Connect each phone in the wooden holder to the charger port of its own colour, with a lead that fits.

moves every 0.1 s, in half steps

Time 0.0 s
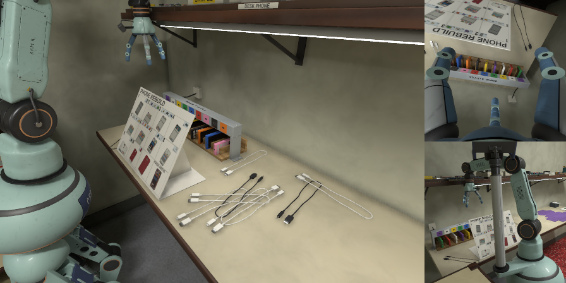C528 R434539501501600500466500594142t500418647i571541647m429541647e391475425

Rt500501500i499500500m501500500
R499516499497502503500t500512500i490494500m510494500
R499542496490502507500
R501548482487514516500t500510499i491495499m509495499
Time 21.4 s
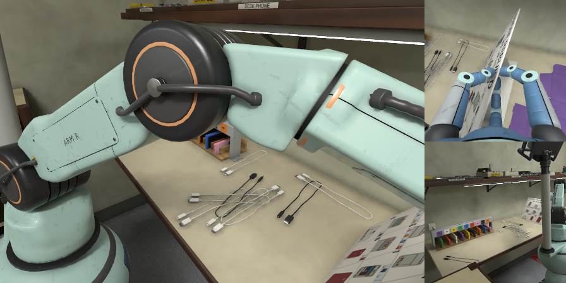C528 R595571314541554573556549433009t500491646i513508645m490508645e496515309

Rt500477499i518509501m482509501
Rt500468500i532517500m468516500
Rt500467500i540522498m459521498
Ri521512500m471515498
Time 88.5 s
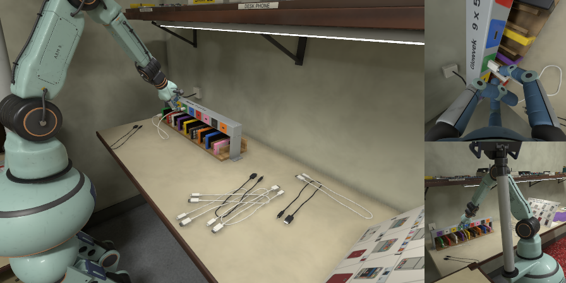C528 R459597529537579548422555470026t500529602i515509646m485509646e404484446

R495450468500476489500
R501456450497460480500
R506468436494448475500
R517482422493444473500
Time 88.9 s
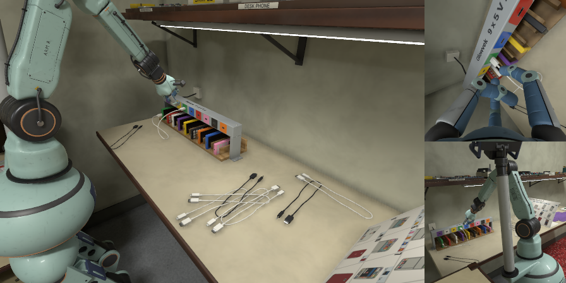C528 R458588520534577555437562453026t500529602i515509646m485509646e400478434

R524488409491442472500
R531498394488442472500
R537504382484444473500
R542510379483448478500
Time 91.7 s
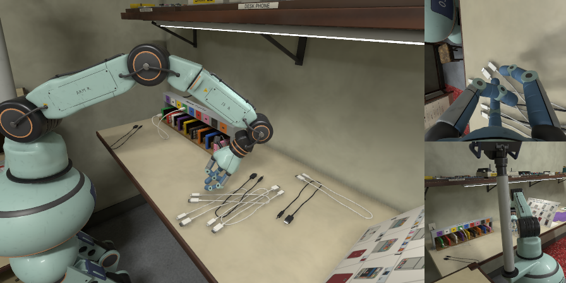C528 R496623411438579498579562502026t500529602i515509646m485509646e460529411

R483524486
R483528483
R483528486
R489526492
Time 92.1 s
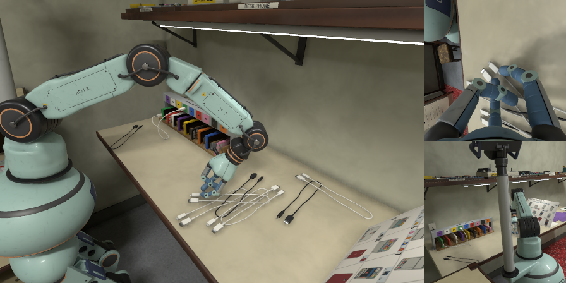C528 R492629408438578498578562502026t500529602i515509646m485509646e460529410

R497522497
R500516500
R500512500m500501501
R497512500i501505502m500505502
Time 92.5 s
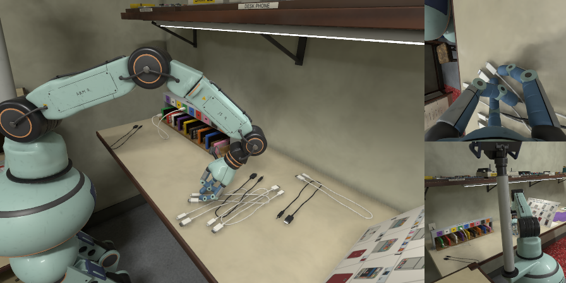C528 R492632407438579498579562502023t500529602i514505645m485505645e461530410

R497512500i502509504m500509504
Ri503513505m499513505
Ri504517506m498517506
Ri505521505m496521505
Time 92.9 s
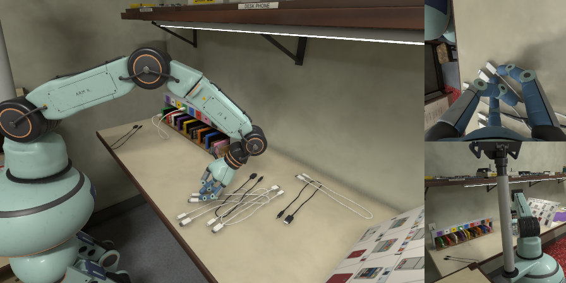C528 R492631407438579498579562502022t500529602i514505646m487505646e461530410

hold
Ri490496497m509496497
Ri480490488m520490487
hold
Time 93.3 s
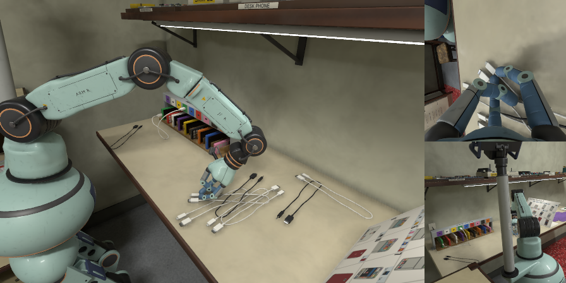C528 R492632407438579498579562502012t500529602i507502644m494502643e461531410

Ri490497494m511496493
Ri487497492m513496491
hold
hold
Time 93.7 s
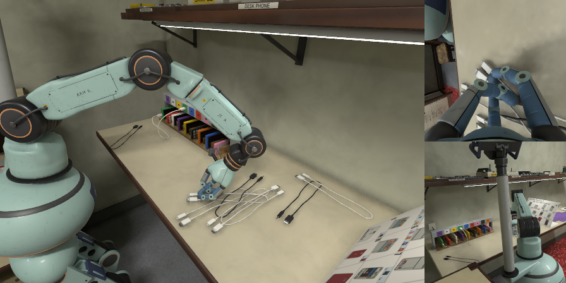C528 R492633407438579498579562502010t500529602i506498642m495499641e461531410

hold
hold
hold
hold
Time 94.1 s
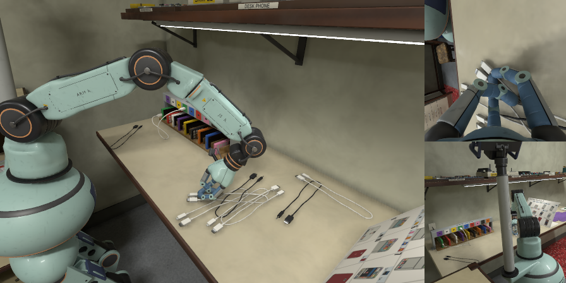C528 R492633407438579498579562502011t500529602i505498641m495498641e461531410

hold
hold
hold
hold
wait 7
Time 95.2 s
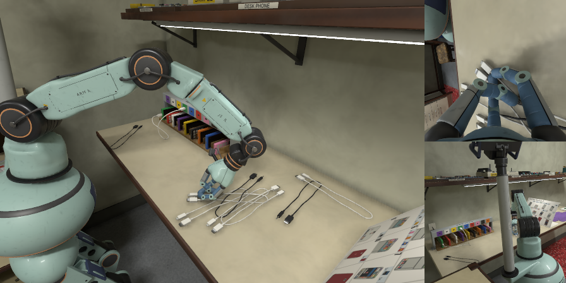C528 R492633407438579498579562502011t500529602i505498641m495498641e461531410

hold
hold
hold
hold
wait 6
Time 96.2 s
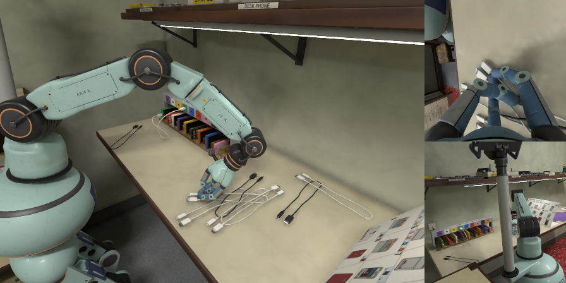C528 R492633407438579498579562502011t500529602i505498641m495498641e461531410

R500496500501502499500
R501474504500506492500
R503448508498512482500
R502438516497526469500
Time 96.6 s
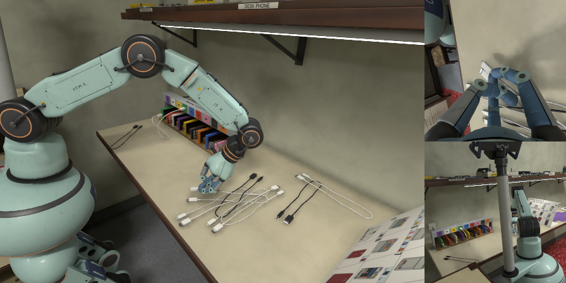C528 R492626409446584502584554496011t500529602i505498641m495498641e458523410

R500442523498538459500
R500450528498544456500
R498458534498546456500
R495464540500548458500
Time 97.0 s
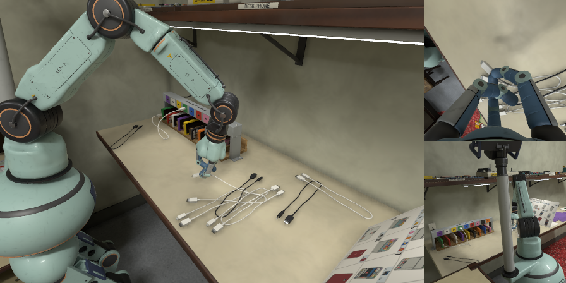C528 R493616416479597513591524466011t500529602i505498641m495498641e443501411

R492468545500550458500
R488472550501550459500
R486476554501550459500
R485482558504550459500
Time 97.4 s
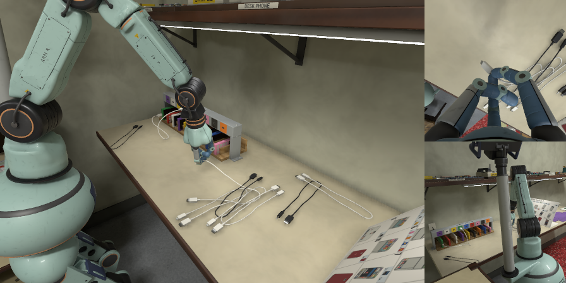C528 R492610427515598515575498434011t500529602i505498641m495498641e425486415

R482486561507548459500
R484490548507538467500
R486494537504526476500
R490496533503522480500
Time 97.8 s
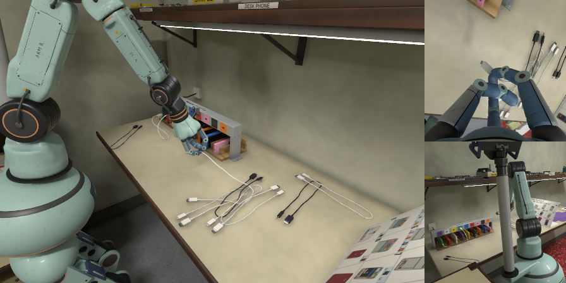C528 R489608437540591511554487417011t500529602i505498641m495498641e415481420

R489498531504522482500
R482500544505526474500
R478502560508530466500
R474506567509532462500
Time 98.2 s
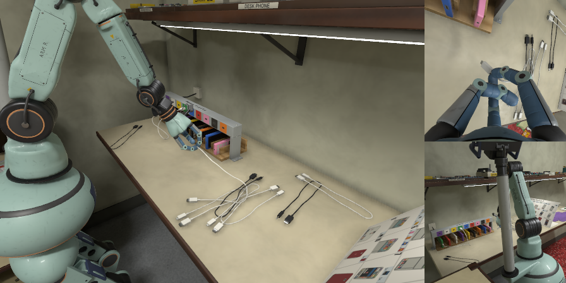C528 R485608447560580505532482407011t500529602i505498641m495498641e412480426

R474512564508532460500
R474518561507528456500
R475522560504526453500
R479526555502522449500
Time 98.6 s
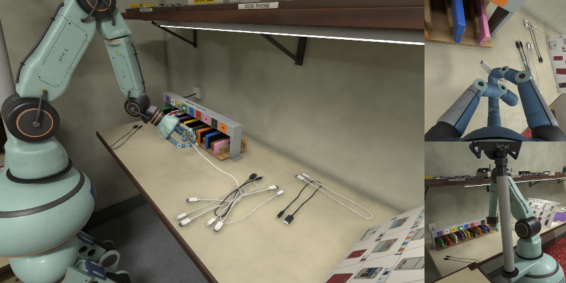C528 R480611460582556493505481402011t500529602i505498641m495498641e416489445

R482530550504518445500
R488532544504516442500
R493534538505516441500
R500532528505512449500
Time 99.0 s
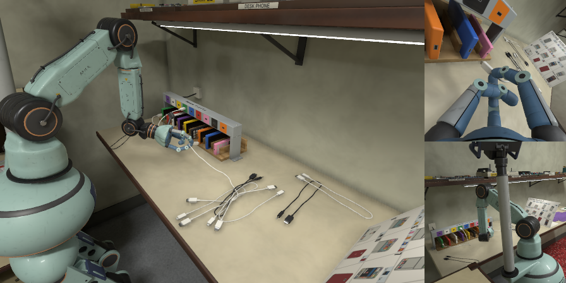C528 R478617469597519484487486402011t500529602i505498641m495498641e419515472

R506526520505510460500
R511520514507508473500
R517518514507504484500
R514510511504502493500
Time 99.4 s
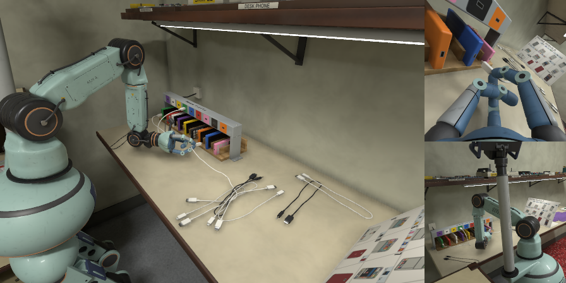C528 R480620472598503480480493402011t500529602i505498641m495498641e421531480

R507504504
R501502501501500499500
hold
hold
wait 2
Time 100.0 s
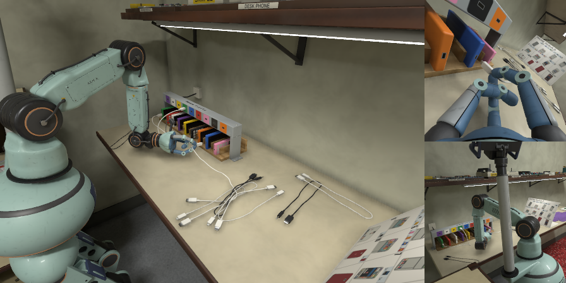C528 R481621473598502480480494402011t500529602i505498641m495498641e422533481

hold
hold
hold
hold
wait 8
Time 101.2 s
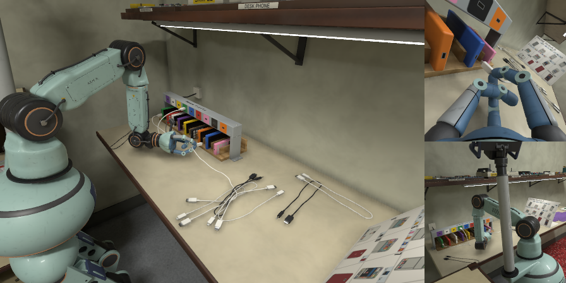C528 R481621473598502480480494402011t500529602i505498641m495498641e422533481

hold
hold
hold
R503498506499502501500
R507498513
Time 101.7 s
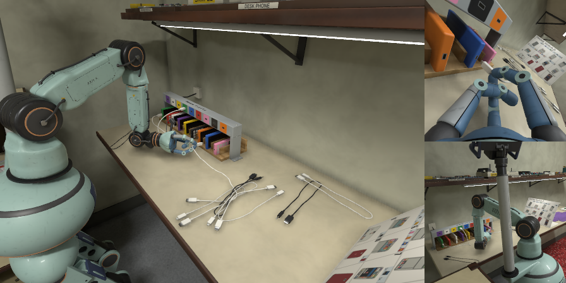C528 R482621473598502479479494402011t500529602i505498641m495498641e422533481

R509498514500502500500
R509498514500502500500
R509500508
R509502503
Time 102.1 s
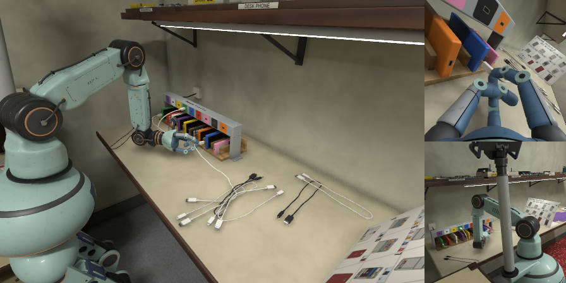C528 R483621476597502478478494403011t500529602i505498641m495498641e422533481

R506504500
R506502500
R506502500
R506502500
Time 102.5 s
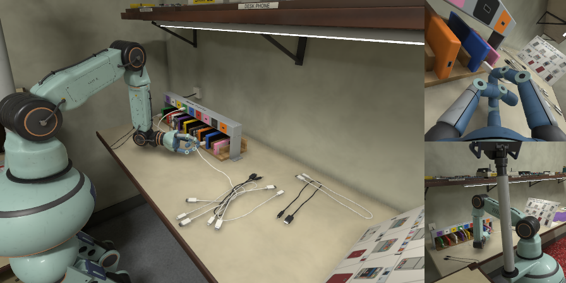C528 R485621476597502478478494403011t500529602i505498641m495498641e423533480

R504502501
R504500504
R504500507
R504500507
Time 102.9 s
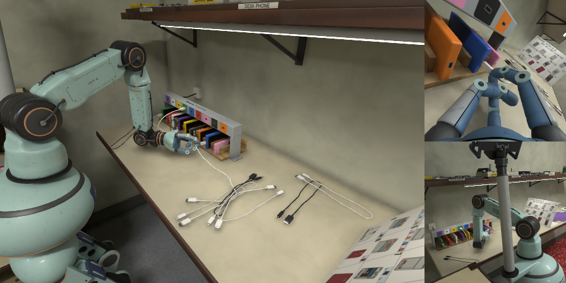C528 R485621476597502478478494403010t500529602i505498641m495498641e423533480

hold
hold
R506502506
R509506508
R510506510
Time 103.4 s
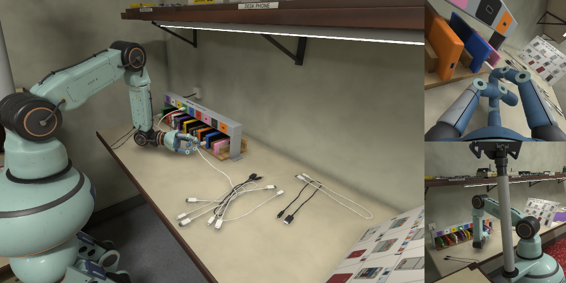C528 R485622477597502477478494403010t500529602i506499642m495499641e423534480

R511504511
R513502513
R514500514
R516500515
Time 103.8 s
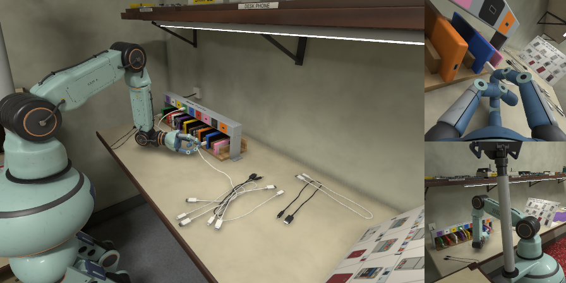C528 R486622478597502477477493403011t500529602i504503642m494502642e423535480

R517500517
R514500511
R510500504
R506500497
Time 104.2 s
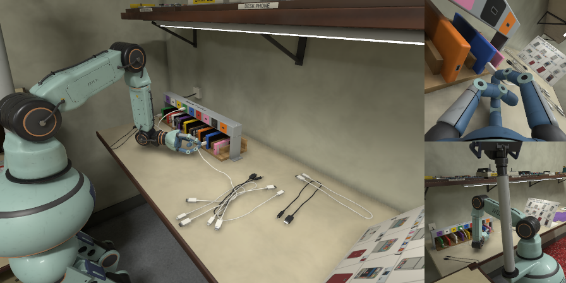C528 R486622478597502477477493403012t500529602i504505642m494504642e423535481

R504498496
R504498499
R504500501500500500500
hold
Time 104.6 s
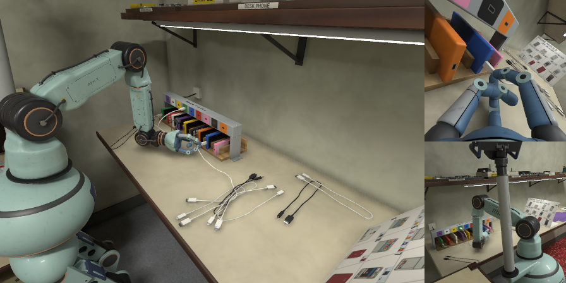C528 R486622477597502477477494403010t500529602i505501641m494500641e423534480

hold
Ri505505504m497505503
Ri510508505m492508505
Ri516512507m492508505
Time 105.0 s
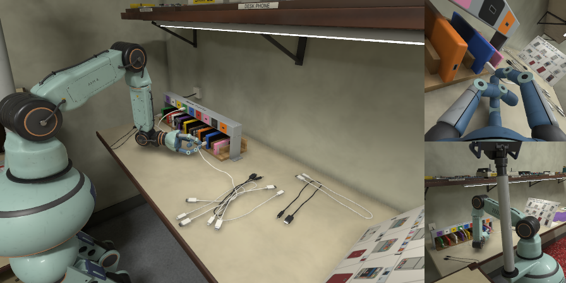C528 R486622477597502477478494403018t500529602i510506645m490504645e423534480

Ri516510505m493506503
Ri505503501
Ri498498499
Ri495497498
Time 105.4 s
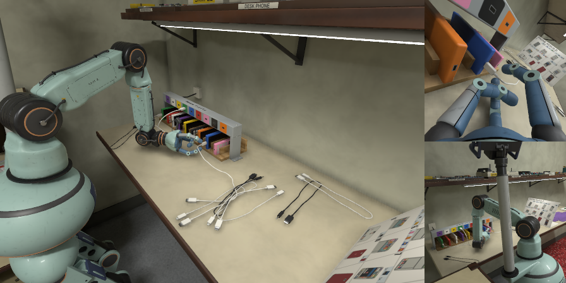C528 R486622477597502477478494403029t500529602i518511647m485509647e423534480

Ri496497499
hold
Ri499499500
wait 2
R486500509
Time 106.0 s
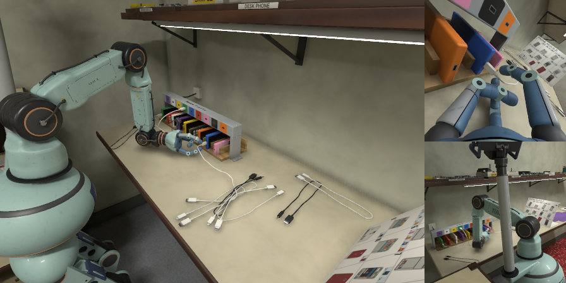C528 R486622477597502477478494403026t500529602i515509647m485509647e423534480

R471500519
R462496519
R461486512
R460468489
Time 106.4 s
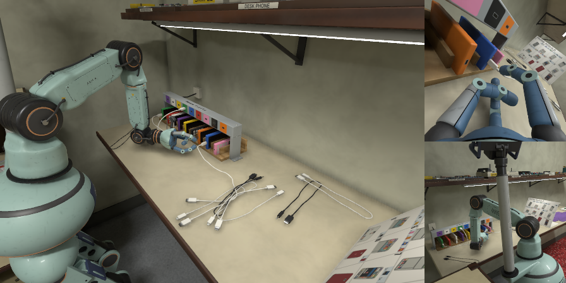C528 R479621481597502477478494403026t500529602i515509647m485509647e418533483

R460448464
R460426438
R461416426
R468426432
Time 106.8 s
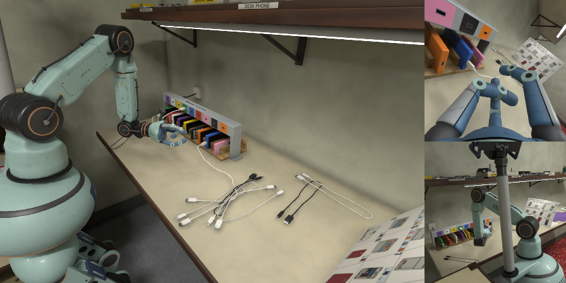C528 R471609471598503478478494403026t500529602i515509647m485509647e413518478

R478446448
R490472473
hold
hold
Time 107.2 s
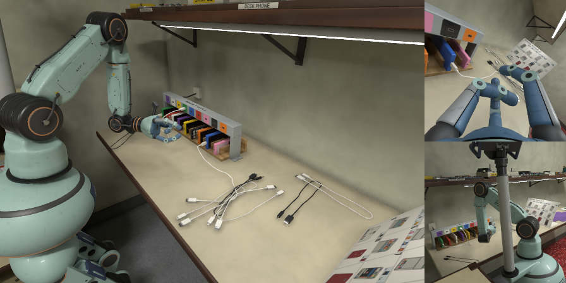C528 R467599462597503478478494403026t500529602i515509647m485509647e411511474

R500500500
hold
B500498500
B500495500
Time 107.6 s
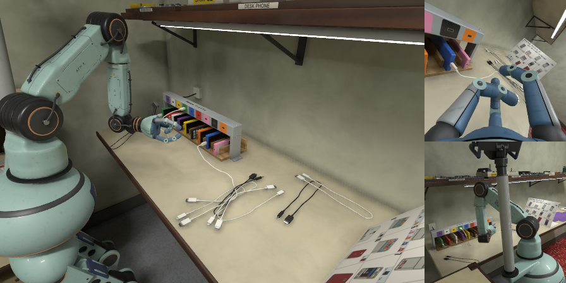C528 R467599462597502478478493403026t500529602i515509647m485509647e411511474

B500491500
B501488500
B501484500
B501481500
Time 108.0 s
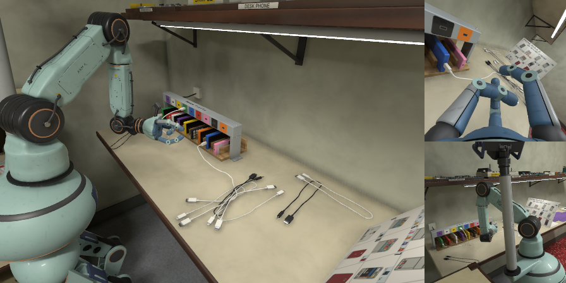C528 R471599459597502477478493403026t500529602i515509647m485509647e414511470

B501478500
B501475500
B501472500
B502470500
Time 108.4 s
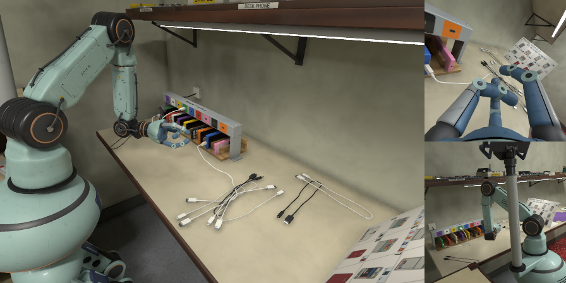C528 R477599450597502477478493403026t500529602i515509647m485509647e421511462

B502468500
B502466500
B501464500
B501463500
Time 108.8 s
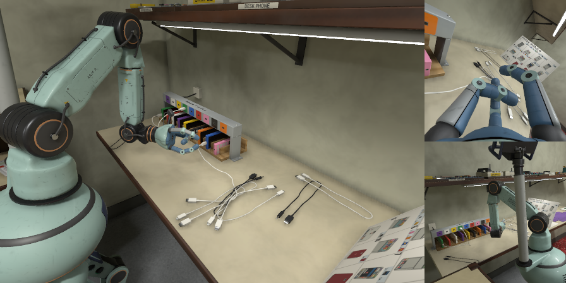C528 R487599439597502477478493403026t500529602i515509647m485509647e431511451

B502462500
B502461500
B502461500
B502461500
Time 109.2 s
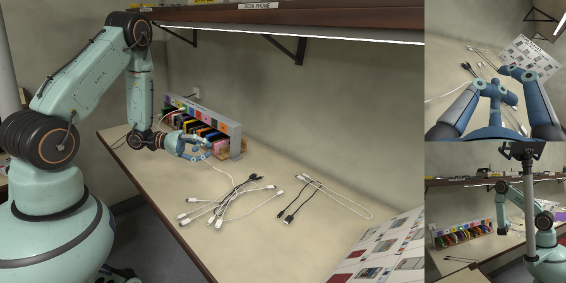C528 R498599426597503477478494403026t500529602i515509647m485509647e441511438

B502461500
B502462500
B502464500
B502464500
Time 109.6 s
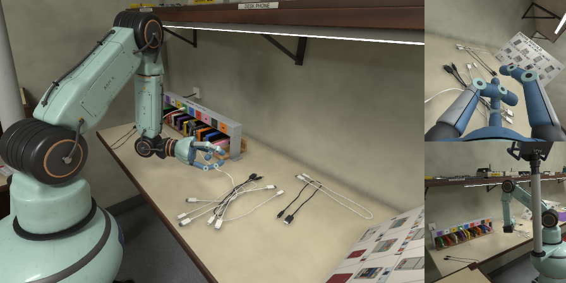C528 R508599414597502477478494403026t500529602i515509647m485509647e452511425

B501465500
B501468500
B501470500
B502473500
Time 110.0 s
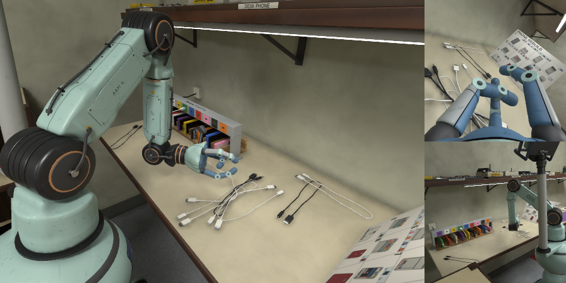C528 R517599403597502477478494403026t500529602i515509647m485509647e461511414

B502475500
B501478500
B500481500
B500485500
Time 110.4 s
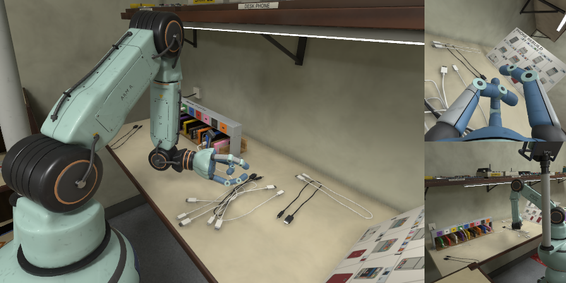C528 R524599395597503477478494403026t500529602i515509647m485509647e467511407

B501488500
B501492500
B500496500
hold
